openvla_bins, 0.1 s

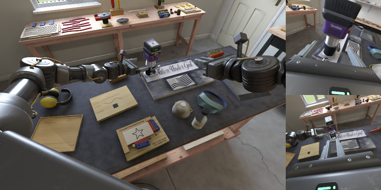R 222 -133 522, -37 -38 85, 91 -32 25, 17. L -13 -191 832, 73 -31 61, 65 58 -49, 100. Base. Head 20 50. Camera 670, 0 -64 -77

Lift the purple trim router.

116 122 140 128 128 128 40 128 128 128 128 128 128 232 128 128 128 128 128
